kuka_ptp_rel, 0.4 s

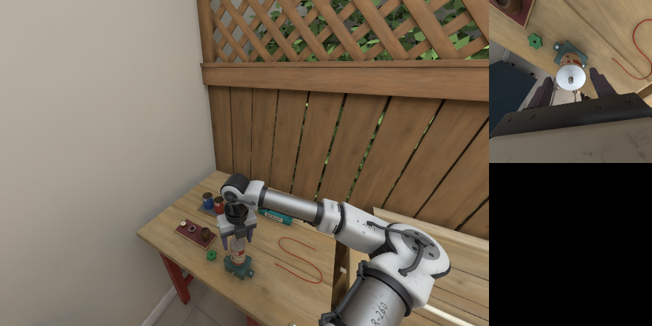R joints 57 94 -81 131 -81 94 -130, 594 54 151, 0 0 -100, 41 -91 0, 70. Torso joints 633. Base. Camera 260 7 649, 86 6 -50, 7 -100 0

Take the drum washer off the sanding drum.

GRIP(40.3)
